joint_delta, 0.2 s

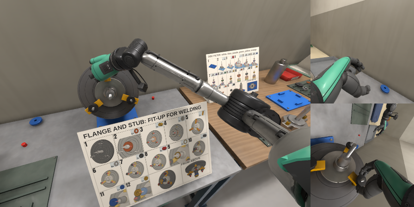R joints 64 27 -55 97 51 -54 -70, 612 7 302, 90 1 -43, -13 96 -25, 31, tips 16 25 124, 24 70 125, 7 73 125, -10 42 56, -22 42 51. L joints 93 87 -127 100 -40 -38 -172, 534 501 164, 83 -24 -51, -47 -80 -38, 52, tips 16 -13 124, 24 -80 125, 6 -81 125, -10 -40 66, -21 -39 60. Torso joints 365. Base. Head -18 40. Camera 92 -27 565, 71 -24 -66, -31 -95 1

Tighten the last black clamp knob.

R352480594553313633743485t500520495i499491498m499488497r500500500l500500500 L500499500498499500502501t500500500i500500500m500500500r500500499l499500499 B500500500
